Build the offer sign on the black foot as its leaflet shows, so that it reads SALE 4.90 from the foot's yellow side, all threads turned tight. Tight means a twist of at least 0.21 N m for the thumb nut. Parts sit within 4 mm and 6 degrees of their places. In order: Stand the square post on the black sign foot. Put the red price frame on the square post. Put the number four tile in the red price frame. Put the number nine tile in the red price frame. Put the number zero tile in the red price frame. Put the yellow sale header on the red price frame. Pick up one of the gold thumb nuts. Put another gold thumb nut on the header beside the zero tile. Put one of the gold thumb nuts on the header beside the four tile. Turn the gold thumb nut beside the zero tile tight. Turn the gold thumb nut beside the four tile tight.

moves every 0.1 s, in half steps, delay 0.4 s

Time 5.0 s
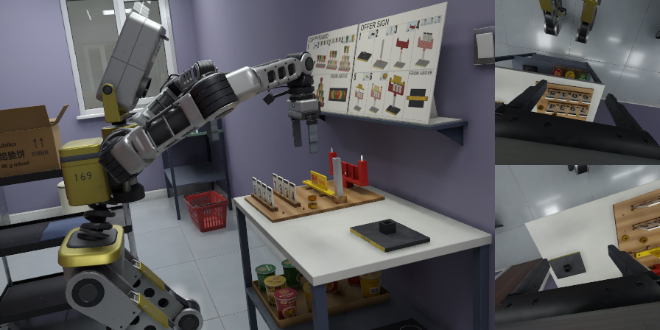C512 R534553542500600500478500598110e482510494 L467550617500600500478500598110e434507680

hold
R500496500 L500496500
R500486500e500486500 L500486500e500486500
R500474500e500472500 L500474500e500472500
R500462500e500462500 L500462500e500462500
R500454500e500458503 L500452500e500458500
R500450500e500456503 L500450500e499456499
R499454501e499458501 L500456500e500458500
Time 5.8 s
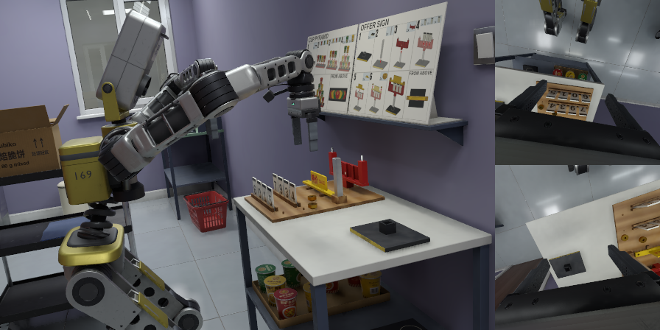C512 R534552542500600500478500598110e482509494 L467548617500600500478500598110e434506680

R500460500e500460500 L500460500e500460500
R500460500e500460500 L500460500e500460500
R500460500e500460500 L500460500e500460500
R500460500e500460500 L500460500e500460500
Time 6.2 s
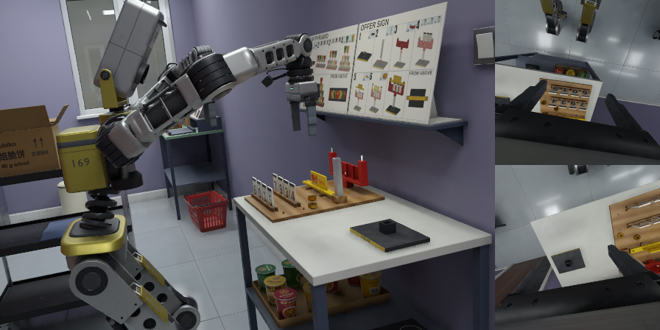C512 R534542542500600500478500598110e482500494 L467538617500600500478500598110e434497680

R500460500e500460500 L500460500e500460500
R500462500e500460500 L500462500e500460500
R500462500e500460500 L500462500e500460500
R500462500e500462500 L500462500e500462500
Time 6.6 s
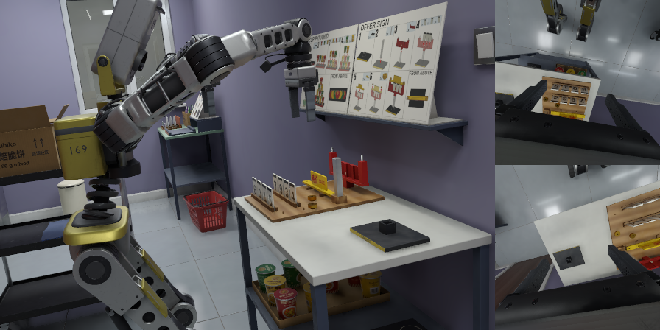C512 R534532542500600500478500598110e482491494 L467528617500600500478500598110e434488680

R500462500e500462500 L500462500e500462500
R500464500e501462499 L500464500e501462501
R500470500e502462496 L500470500e501462501
R500482500e502474496 L500482500e501474501
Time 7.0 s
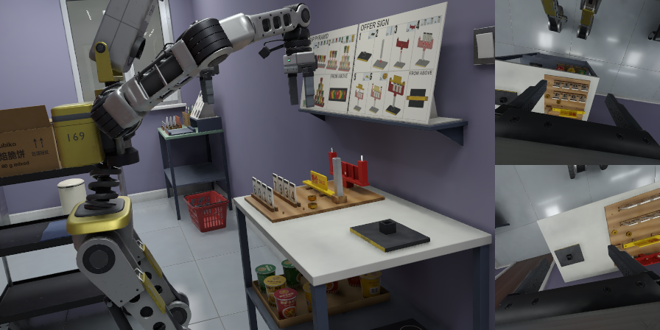C512 R534523542500600500478500598110e482482494 L467519617500600500478500598110e434479680

hold
hold
hold
hold
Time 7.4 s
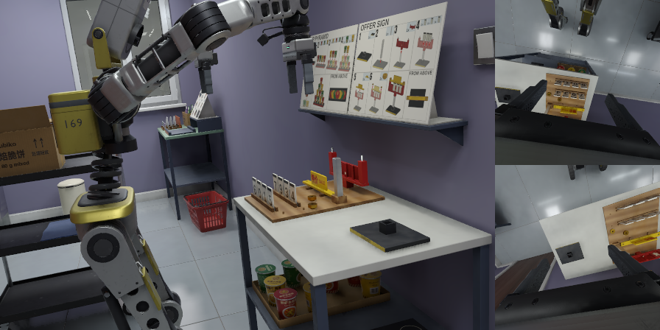C512 R534516542500600500478500598110e482474494 L467513617500600500478500598110e434471680

hold
B500500499
B500500493
B500500484
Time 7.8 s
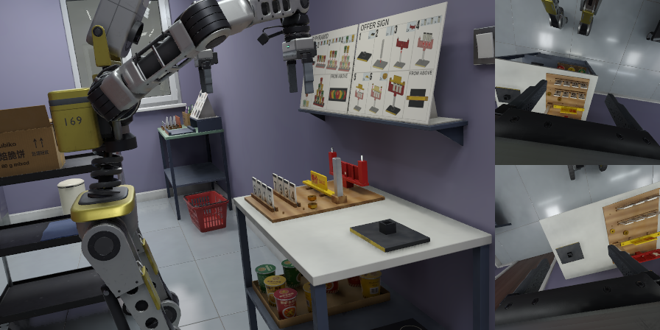C512 R534516542500600500478500598110e482473494 L467512617500600500478500598110e434470680

B500500474
R500500497 B500500465
R500500497 L501500499 B500500457
B500500449
R499500499 B500500442
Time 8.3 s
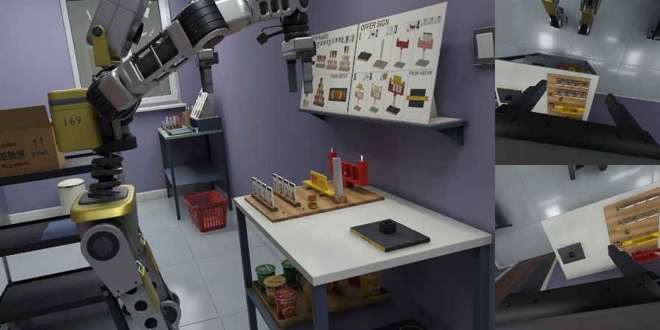C512 R533516539500600500480500598110e480473492 L468512615500600500480500598110e437470679

B500500436
B500500431
B500500426
R499500499 L499500499 B500500423
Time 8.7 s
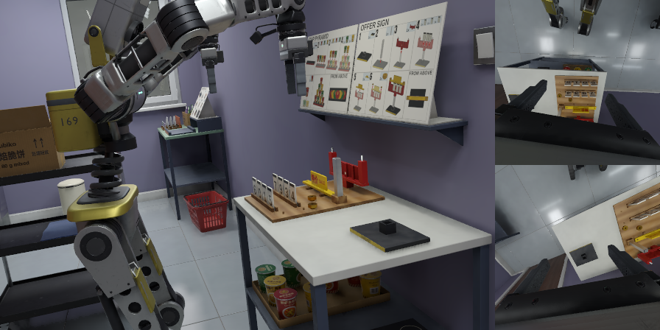C512 R528516522500600500493500600110e470473481 L473512606500600500493500600110e451470673

B500500421
B500500420
B500500420
B500500421
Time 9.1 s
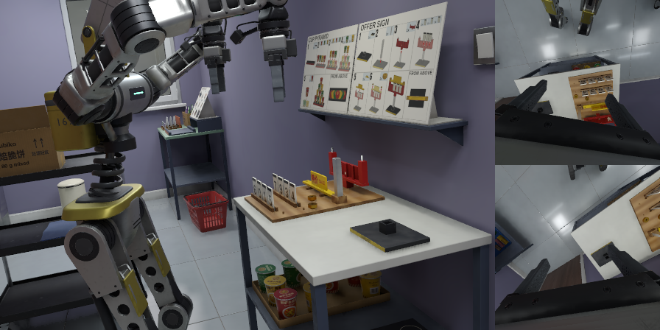C512 R515516495500600500514500599110e449473468 L479512589500600500514500599110e471470659

B500500423
B500500427
B500500432
B500500437
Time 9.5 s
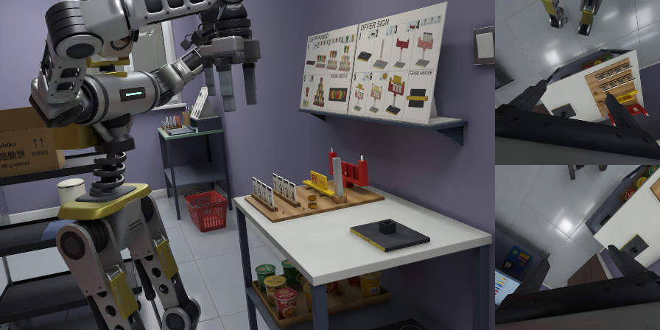C512 R493516468500600500537500593110e423473458 L481512568500600500537500593110e490470638

B500500444
B500500451
R503500500 B500500459
L501500501 B500500467
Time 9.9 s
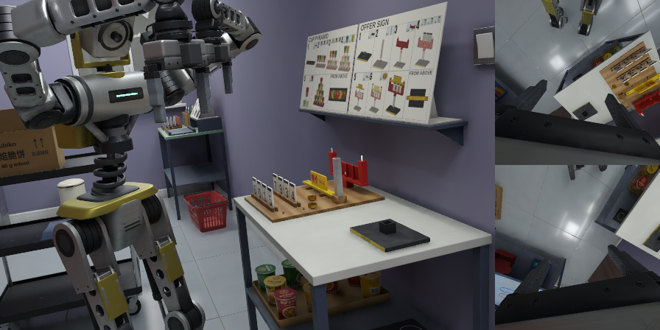C512 R471516451500600500555500583110e397473454 L479512551500600500555500583110e503470615

B500500476
R501498501 B500500486
L501500501 B501500495
B508500499
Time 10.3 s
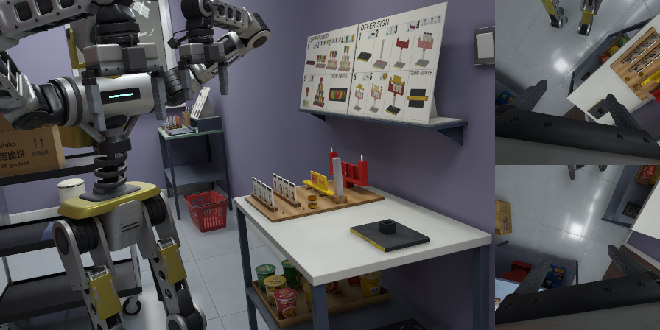C512 R449516439500600500569500572110e379473456 L474512536500600500569500572110e509470598

R503500500 B521500500
B534500500
B546500500
B555500500
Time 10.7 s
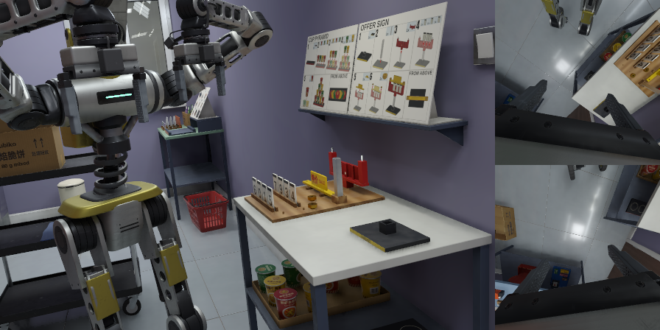C512 R442515437500600500573500569110e374473456 L472512532500600500573500569110e510470593

B560500500
L501500499 B561500500
B560500500
B555500500
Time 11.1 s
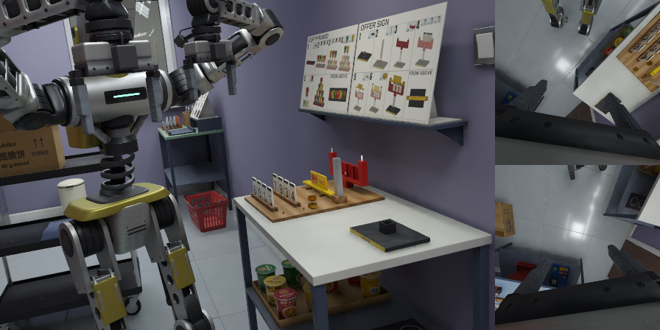C512 R452515427500600500573500569110e384473447 L482512523500600500573500569110e519470583

B547500500
B537500500
B525500500
B511500500
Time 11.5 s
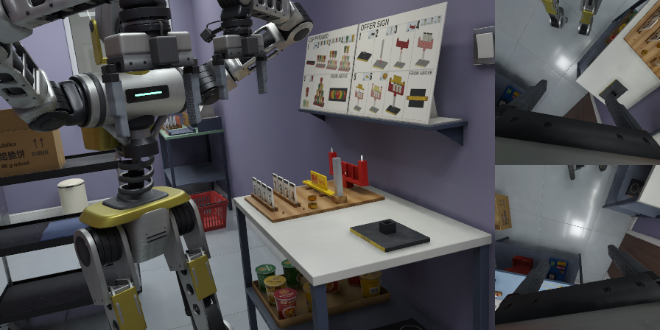C512 R470516408500600500573500569110e402473427 L500512504500600500573500569110e537470564

B502500505
B499500515
B499500528
R504502499 B500500541
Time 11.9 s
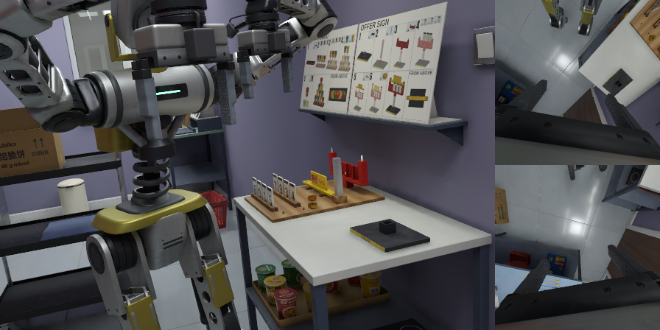C512 R483516395500600500573500569110e414473415 L512512491500600500573500569110e549470552

L501500501 B500500552
R503500503 B501500560
L500500503 B501500567
B500500572
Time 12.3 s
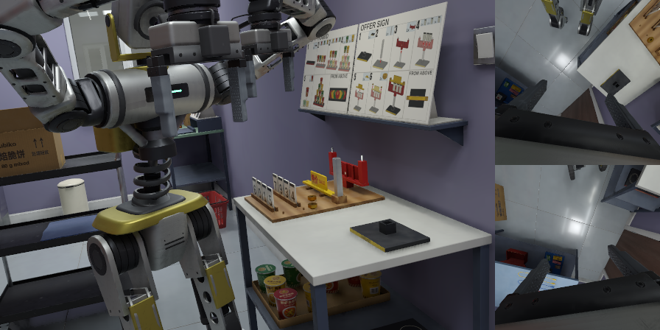C512 R488515397500600500569500572110e419473414 L513512494500600500569500572110e548470556

B500500575
B500500576
B500500573
B500500569
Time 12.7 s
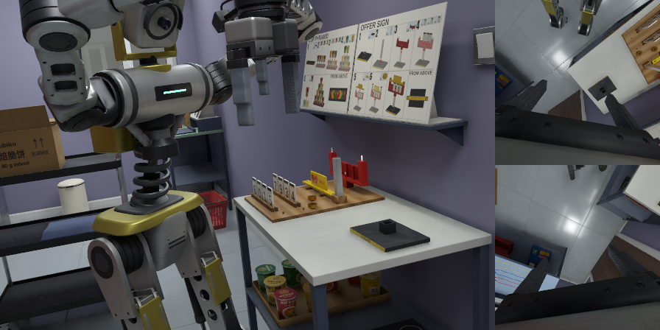C512 R511516409500600500556500583110e440473413 L518512509500600500556500583110e542470576

B500500562
B500500554
B500500544
R499500499 B500500532
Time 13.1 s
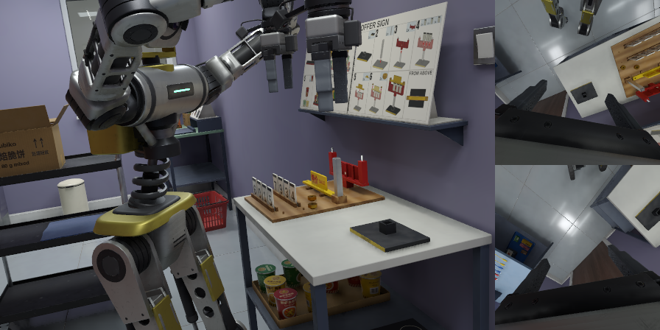C512 R536516430500600500535500594110e466473417 L521512529500600500535500594110e528470599

B500500519
L500500497 B500500507
R499500496
hold
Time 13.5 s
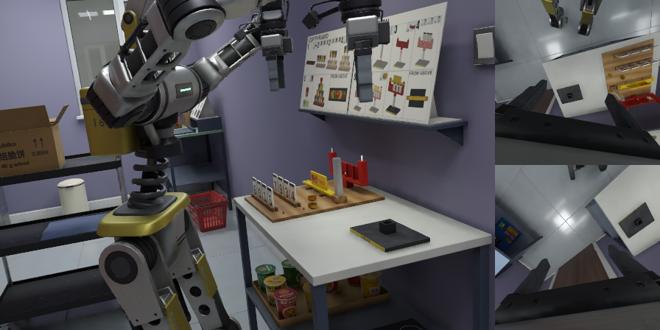C512 R550516446500600500520500598110e484473424 L520512542500600500520500598110e515470614

hold
hold
L513514518500498500460
L528532534500496497460
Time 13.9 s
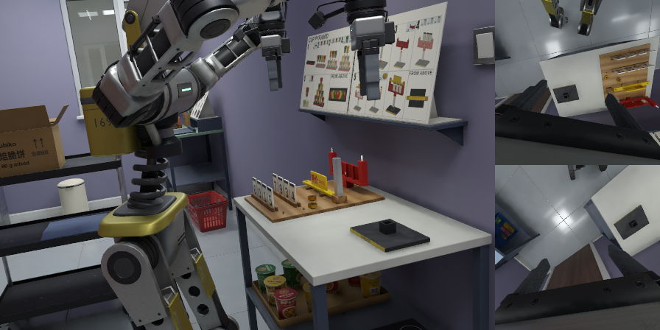C512 R554516452500600500516500599110e488473425 L519512545500600500516500599110e512470616

L542546554502494496460
L551554567502488493478
L555558574502484490500
L558556574502484490500
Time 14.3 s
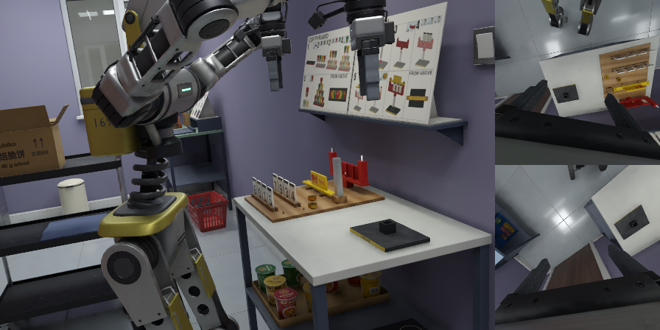C512 R554516451500600500516500599110e487473425 L520513547500600500515500599095e512471617

L558556574502484490500
L558558574502484490500e469534541
L558558574502484490500
L558556574502484490500
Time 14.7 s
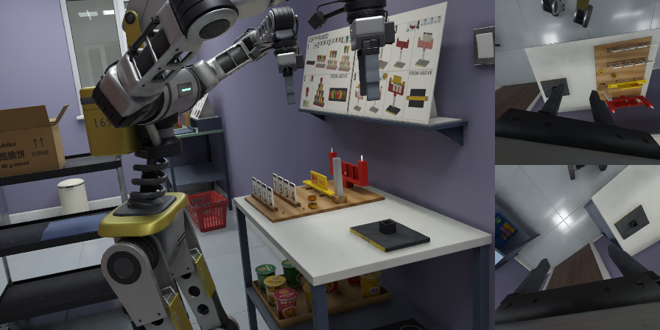C512 R554516451500600500516500599110e487473425 L530525560505600501507498600048e508480628

L558558571501484489500
L558560571501484489500
L557562570501484489500
L555564568501484489500
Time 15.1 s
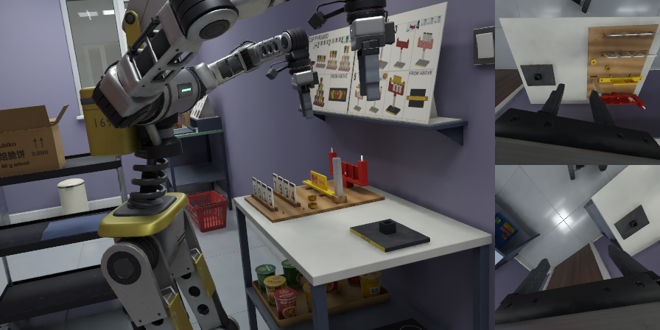C512 R554516451500600500516500599110e487473425 L543537577511599503495497600048e502489638

L551568564499484490500
L545572557499486490500e493516507
L532566539499490490500
L519552521499494493500
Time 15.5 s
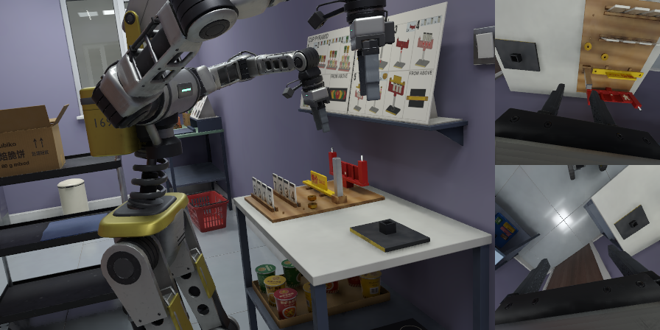C512 R554516451500600500516500599110e487473425 L556551592518598506482498598048e497496643

L507530507
L503508500500498500500
hold
L501498499
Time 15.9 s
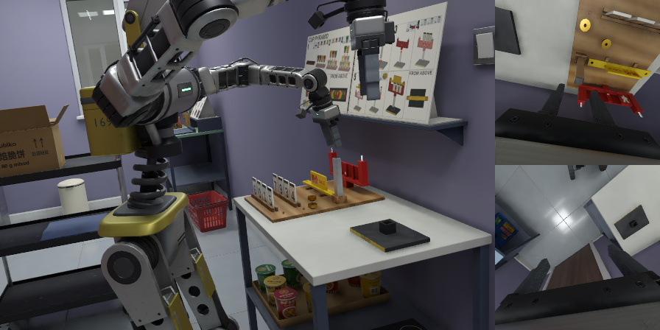C512 R554516452500600500516500599110e487473425 L565566605524597507473499596048e496501644

L501502499
L501520499
L502538496
L501544499
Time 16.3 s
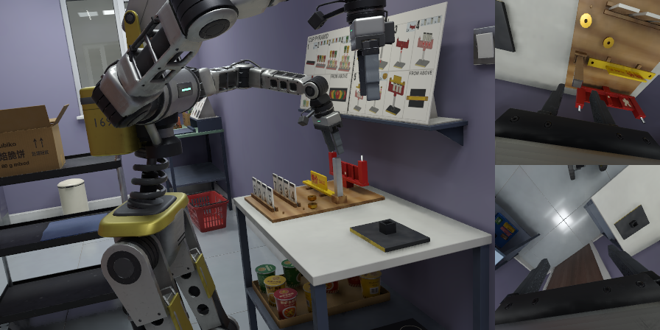C512 R554516451500600500516500599110e487473425 L566570606525597508471500596048e496502644

L500540500
L500530500
L500516500
L500506500
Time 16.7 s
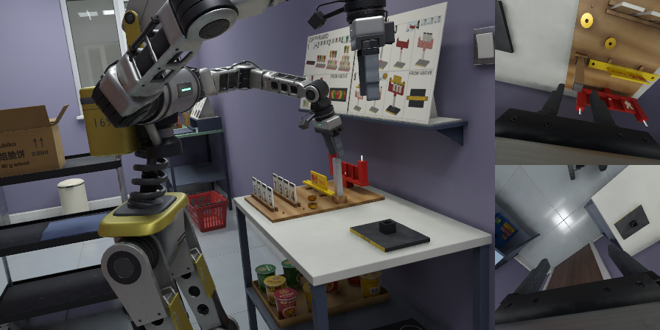C512 R554516451500600500516500599110e487473425 L566572605525597508471500596048e497503644

hold
hold
L500500500500500500460
L500500500500500500460
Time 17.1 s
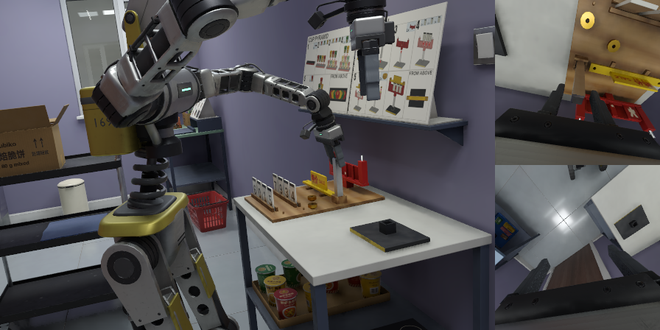C512 R554516451500600500516500599110e487473425 L566580605525597508471500596048e498505643

L500500500500500500460
L500500500500500500481
hold
hold
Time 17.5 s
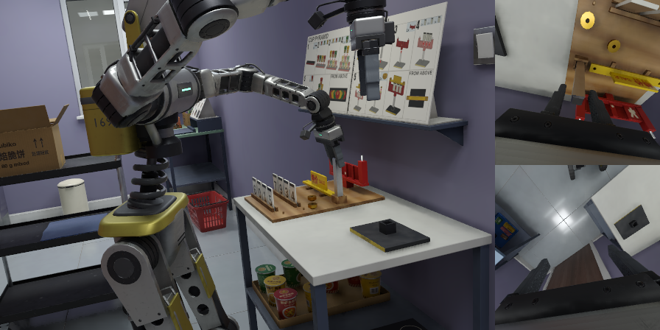C512 R554516451500600500516500599110e487473425 L566581605525597508471500596027e498505643

L500480500
L500460500
L502444496
L502436490e494476502
L506432473
L510432454
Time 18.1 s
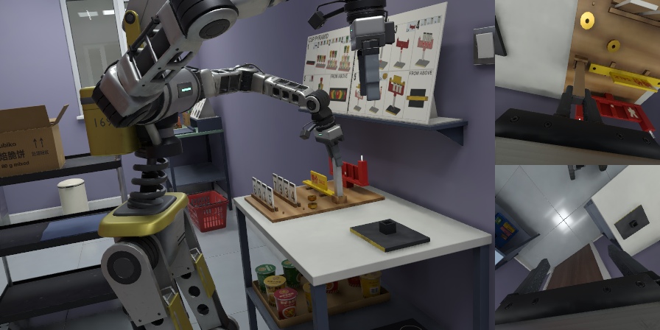C512 R554516451500600500516500599110e487473425 L566579605525597508471500596019e498504643

L516442430
L518456412
L520472402
L523484399e559482437
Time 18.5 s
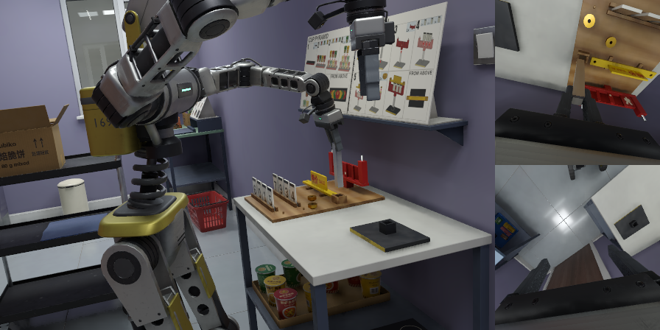C512 R554516451500600500516500599110e488473425 L567566603525597508471500596019e498500643

L523494397e558480427
L522502395
L522508398
L522514398
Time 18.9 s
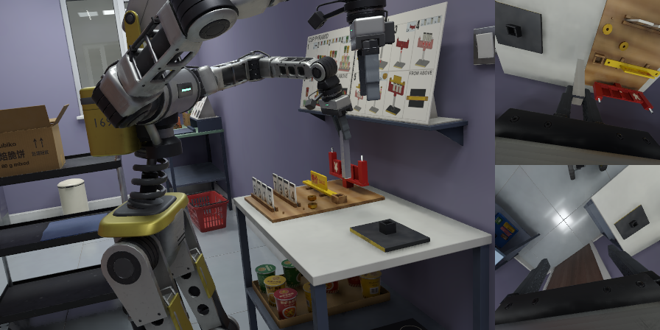C512 R554516451500600500516500599110e488473425 L570556585524597508471499596019e509496633

L522522398
L520528399499502499500e534512411
L521534404e527514410
L520538410
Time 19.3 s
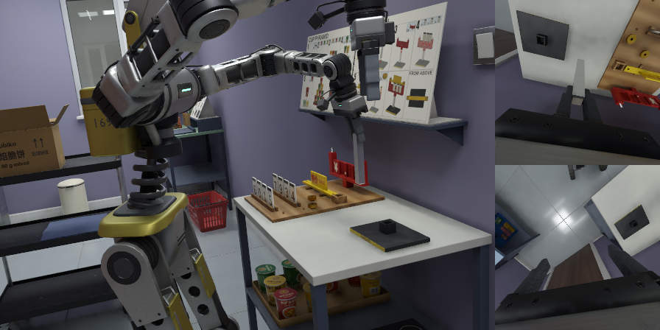C512 R554516451500600500516500599110e488473425 L575556562524597508471499596019e521493616

L514538431
L510532457
L505518479
hold
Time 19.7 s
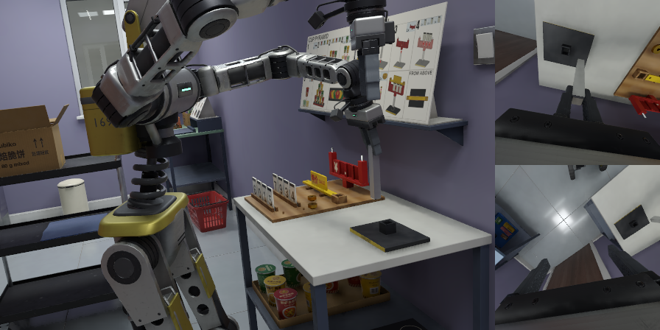C512 R554516451500600500516500599110e487473425 L580562540524597508471500596019e529496596

L501500501
hold
hold
hold
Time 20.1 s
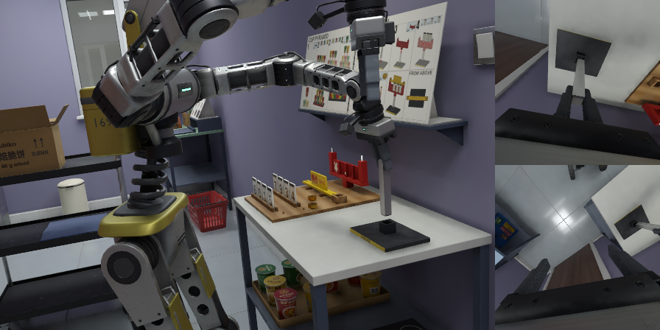C512 R554516451500600500516500599110e487473425 L582568529525597508471500596019e531501585

L501508501
L501516501
L501520501
L500518500
L499516501
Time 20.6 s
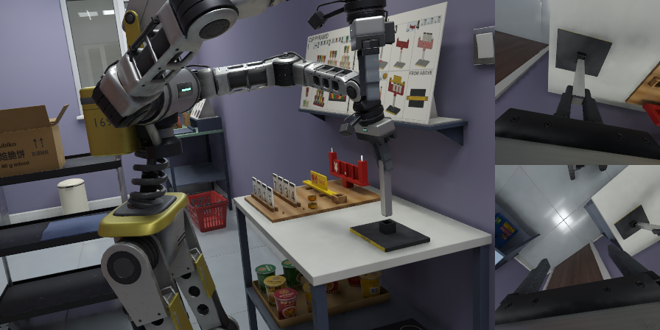C512 R554516451500600500516500599110e487473425 L582568529525597507471500596019e531501585

L500516500
L500518500
L500522500
L500524500
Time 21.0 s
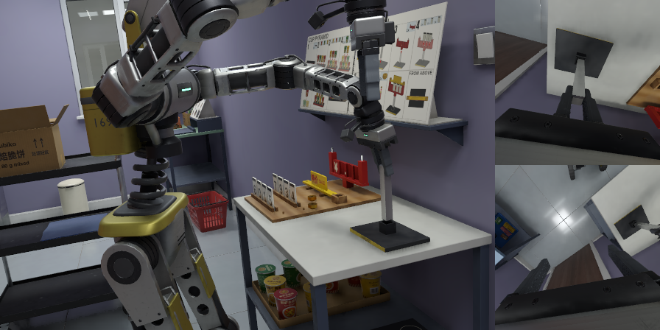C512 R554516451500600500516500599110e487473425 L583572530525597507471500596019e531503585

L500522500
L500516500
L500510500
L500506500
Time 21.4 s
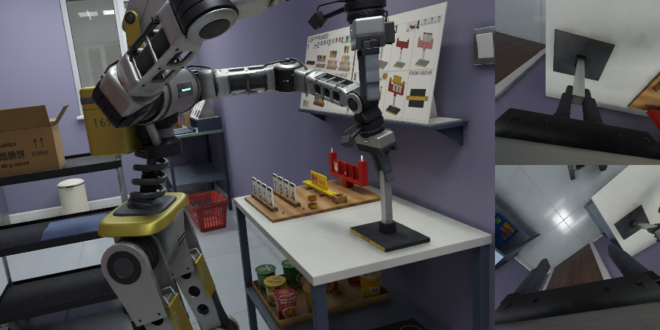C512 R554516451500600500516500599110e487473425 L583576530525597507471500596019e531506584

hold
hold
L500504500500500500523
hold
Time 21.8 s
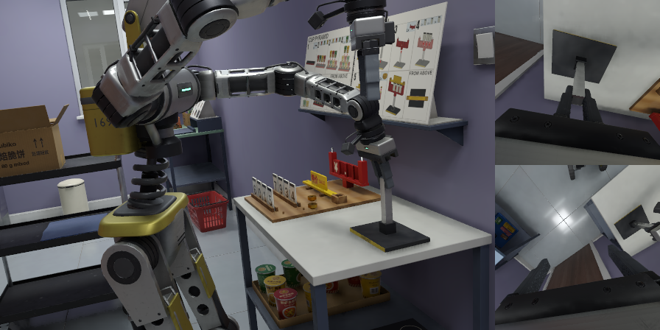C512 R554516451500600500516500599110e487473425 L583580530525597507471500596019e531508584

L500502500
hold
L500496500
L497480500
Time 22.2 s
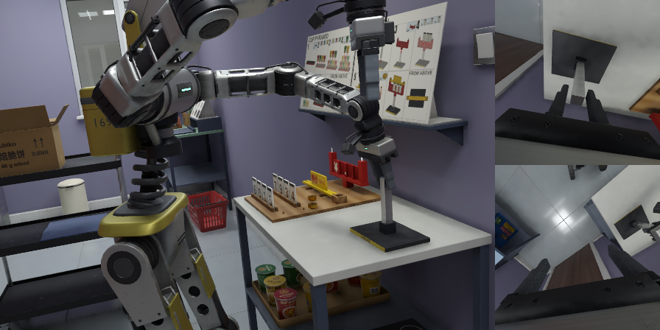C512 R554516451500600500516500599110e487473425 L583580530525597507471500596042e531508584

Re500500500 L492462499e501470507
L487440503500500497500
L487428512502500493508
L488428532503498489500
L488438553505498488500
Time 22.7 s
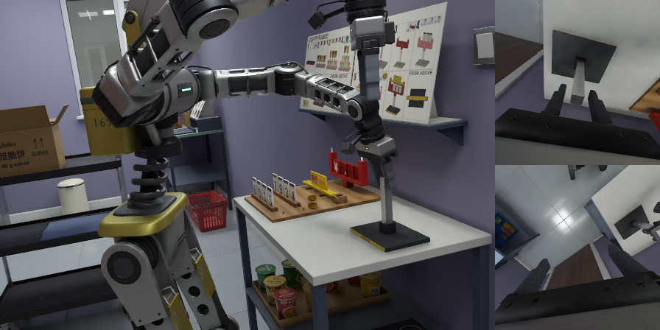C512 R554516451500600500516500599110e487473425 L582579529525597507471500596042e531507584

L491454577507500483500
L493470594507500481500e474470585
L495486603505500479500
L497498605507500481500
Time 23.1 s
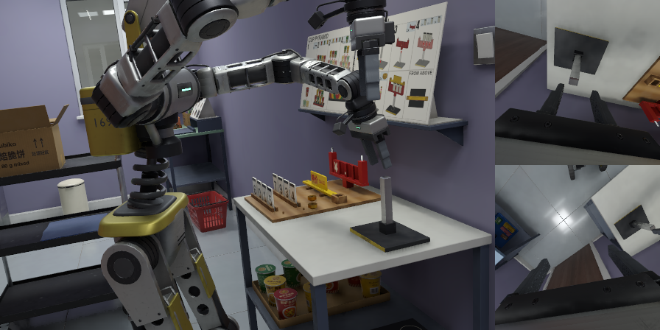C512 R554516451500600500516500599110e487473425 L580565533530595509471500596050e530498590

L499510605508500479500
L501516603507498478500e457510575
L501524603507498481500e455512570
L502526602507500481500
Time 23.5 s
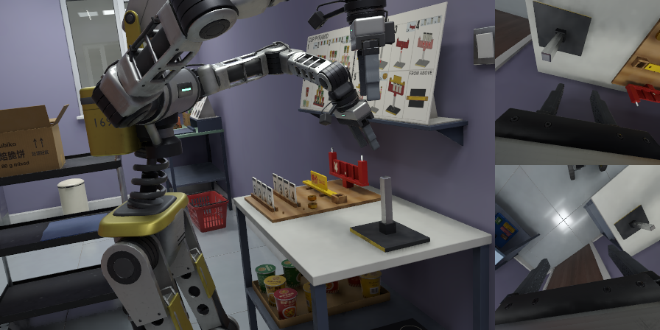C512 R554516451500600500516500599110e488473425 L578557552543589513471501596050e524492609

L504530601507500478500
L504534598507500478500
L506538597507500478500
L506540597508500479500
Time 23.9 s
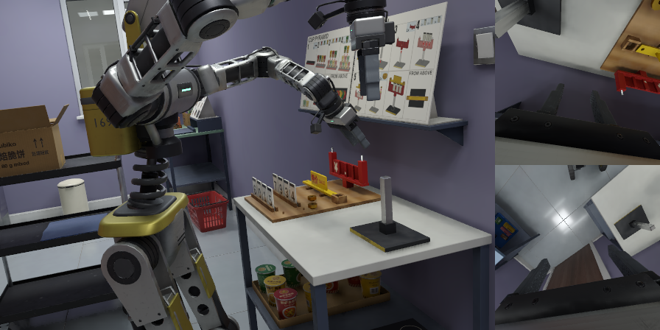C512 R554516451500600500516500599110e487473425 L578560575557581517470500596050e515494626

L507542595507500481500
L509544588507500481500
L513538569505498485500
L513530545
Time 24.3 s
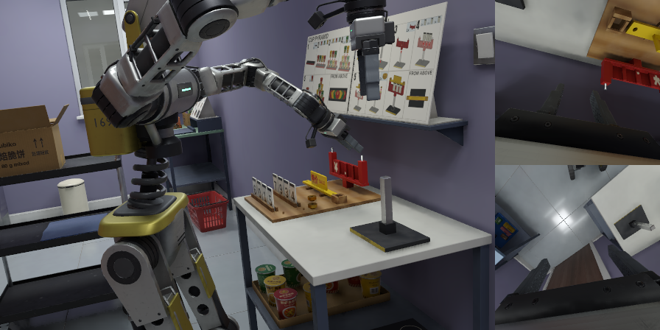C512 R554516451500600500516500599110e487473425 L579568597569569521471500596050e503501639

L509516522500500497500
L502504509
hold
hold
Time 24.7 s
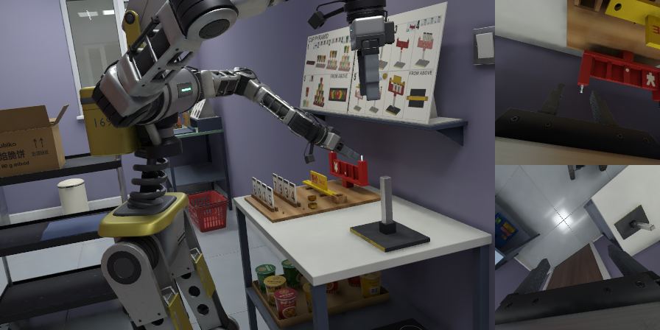C512 R554516452500600500516500599110e487473425 L581577615578558524470500596050e495507645

hold
hold
L500500497
hold
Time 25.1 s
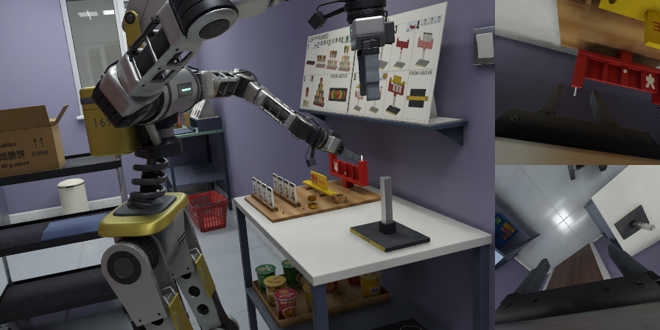C512 R554516451500600500516500599110e487473425 L582579618578557524470500596050e494508645

L501500499
hold
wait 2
L514512504
L529524509
